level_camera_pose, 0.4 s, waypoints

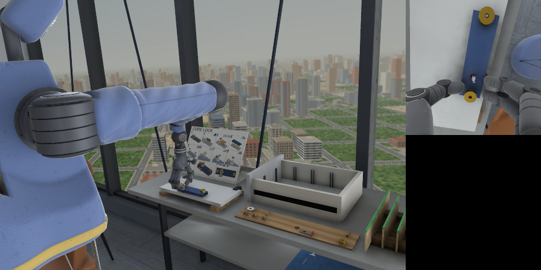R -144 624 1524, 0 100 0, -53 -1 -85, 35, tips 0 -29 158, 15 29 161, -15 29 160. Base. Camera 684, -2 23 97, 100 8 0
R464656631500600500447499415035t500500500i500500500m500500500 B500500500

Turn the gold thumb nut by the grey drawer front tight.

R455656633500600500447500415037t500498500m500501499 B500500499
